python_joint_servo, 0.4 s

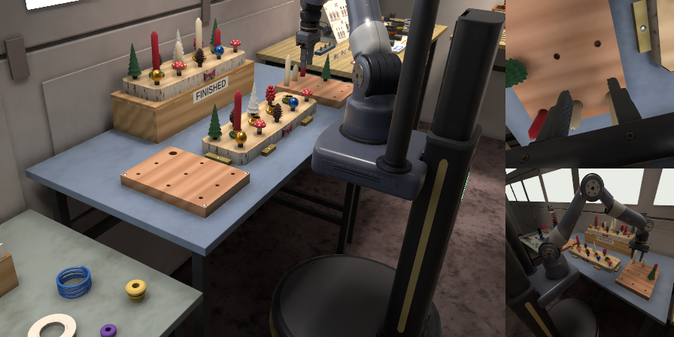R joints 45 46 71 0 63 -44, 431 -373 124, 0 0 -100, 2 100 0, 44. Torso joints 522. Base. Camera -281 1282 680, 42 -76 -49, -86 -50 4
arm.servo_j([0.788, 0.808, 1.245, -0.001, 1.093, -0.771])
arm.gripper.move(0.044)
torso.move(0.522)
base.move(0.000, 0.000, 0.000)

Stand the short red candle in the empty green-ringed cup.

arm.servo_j([0.834, 1.059, 0.767, -0.001, 1.320, -0.818])
arm.gripper.move(0.036)
